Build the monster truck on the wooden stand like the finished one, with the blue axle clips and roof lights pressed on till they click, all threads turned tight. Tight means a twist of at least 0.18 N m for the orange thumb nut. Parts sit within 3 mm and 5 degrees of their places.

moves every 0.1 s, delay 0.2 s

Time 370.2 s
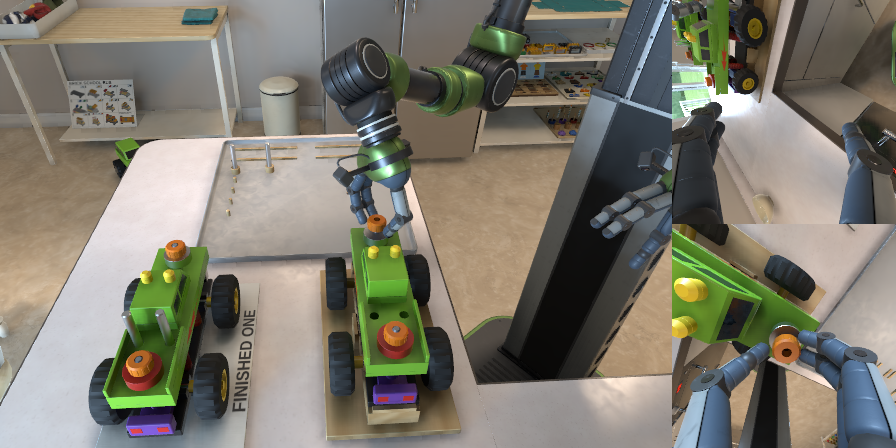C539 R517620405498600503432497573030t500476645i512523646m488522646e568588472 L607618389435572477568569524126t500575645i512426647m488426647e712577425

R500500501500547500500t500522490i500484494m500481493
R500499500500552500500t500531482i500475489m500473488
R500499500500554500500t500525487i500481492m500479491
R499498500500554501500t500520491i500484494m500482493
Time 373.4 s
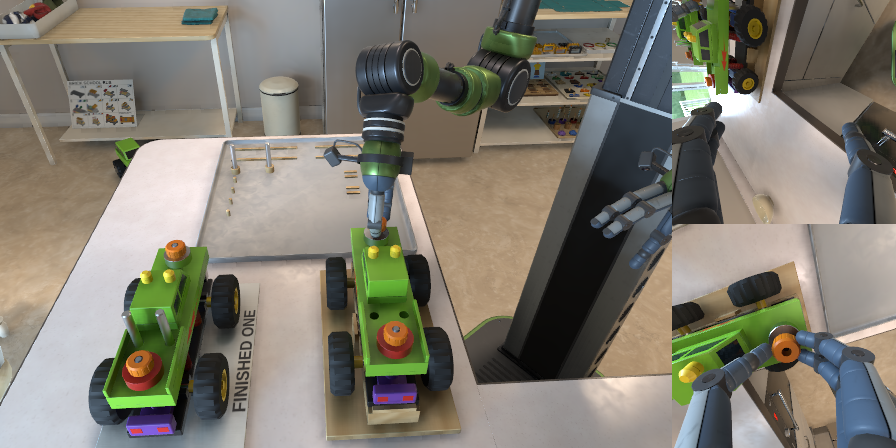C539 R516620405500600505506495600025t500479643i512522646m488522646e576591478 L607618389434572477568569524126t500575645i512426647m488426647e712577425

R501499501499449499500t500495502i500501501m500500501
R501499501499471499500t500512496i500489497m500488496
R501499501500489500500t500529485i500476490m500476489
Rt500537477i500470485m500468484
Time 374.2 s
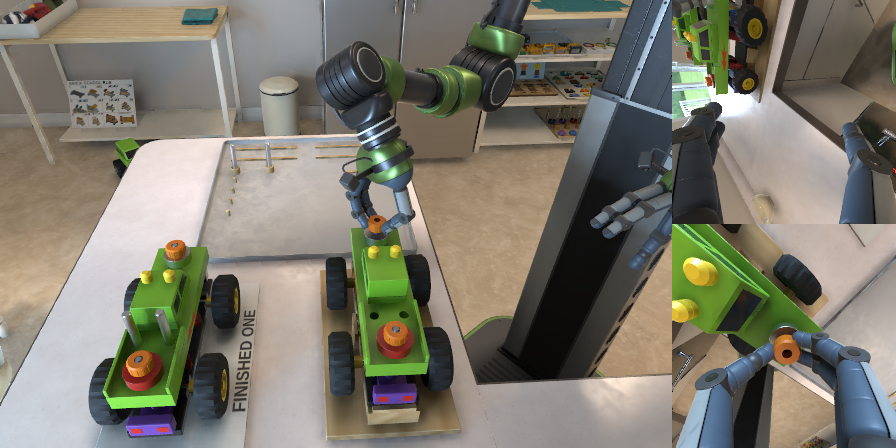C539 R517621405497600503425496566017t500484642i512517645m488519645e567587471 L607618389435572477568569524126t500575645i512426647m488426647e712577425

R500497501500518500500t500519492i500483494
R500497501500535500500t500517494i500485495m500482494
R500497501499548500500i500486495m500483494
R500497501499552500500t500516494i500487495m500484494
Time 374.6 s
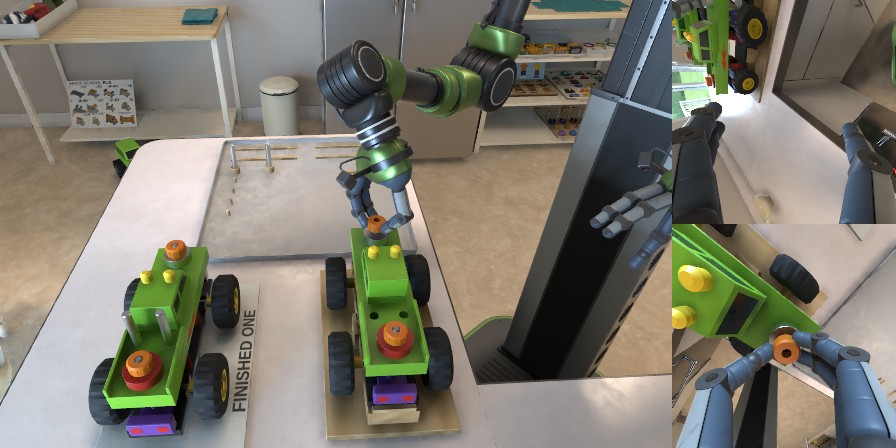C539 R516621405498600503433496574018t500483643i512517645m488519646e567588471 L607618389435572477568569524126t500575645i512426647m488426647e712577425

R500498501499553500500t500515495i500488496m500486495
R500498500500553500500t500515494m500485495
R500498500500553501500t500516493i500488495m500485494
R500498500500551501500t500512495i500490496m500488496
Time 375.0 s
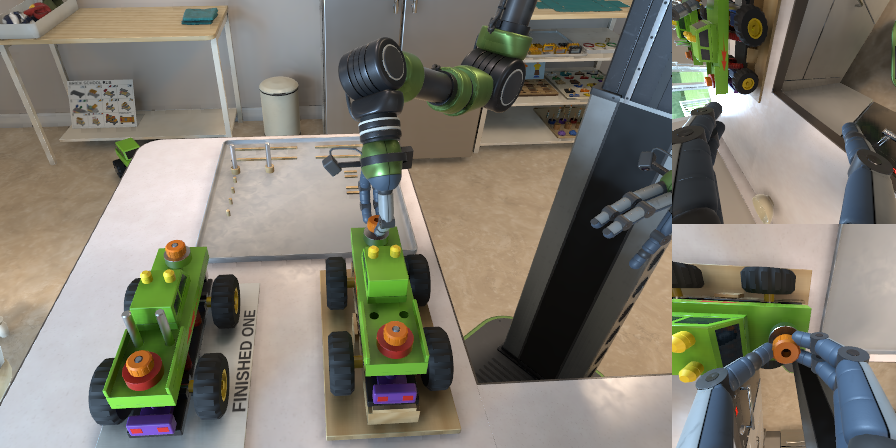C539 R516620405501600504489497599019t500482644i512517646m488519646e573590476 L607618389435572477568569524126t500575645i512426647m488426647e712577425

R500498500500539501500t500504499i500497499m500496499
Rt500499500i500501500m500501500
R502498501500488500500t500498500i500502500m500502500
R503498501500457500500t500496500i500502499m500502499
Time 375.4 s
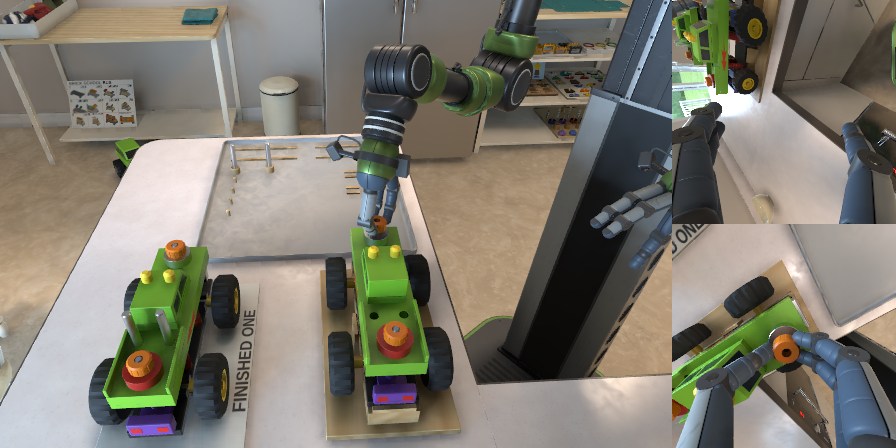C539 R516620405502600503545496589021t500482644i512519646m488520647e578591479 L607618389435572477568569524126t500575645i512426647m488426647e712577425

R503499501500436500500i500502499m500502499
R502499500499429500500t500498500i500502500
R502500501499427499500
R501499501499431499500t500501502i500498501m500497501
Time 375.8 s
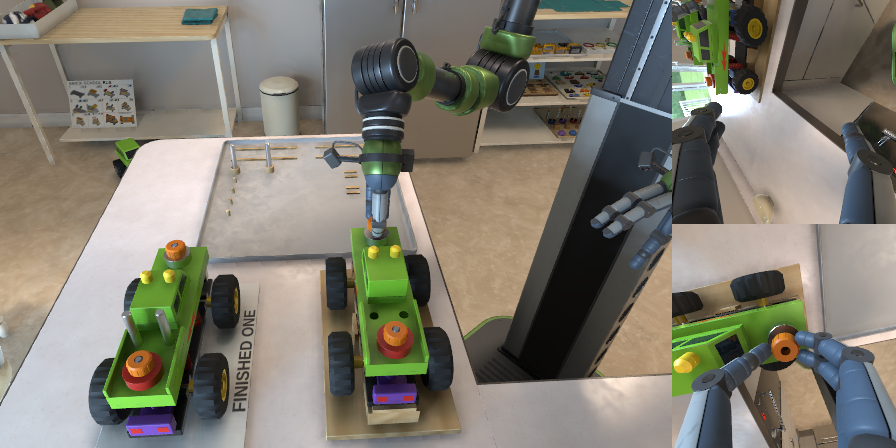C539 R516620406500600504495496600027t500478644i512521645m488522646e576591478 L607618389434572477568569524126t500575645i512426647m488426647e712577425

R501499500499449499500i500497501
Rt500502501
R501499501500506500500t500509497i500493498m500493498
R501499501500532500500t500513495i500489496m500490496
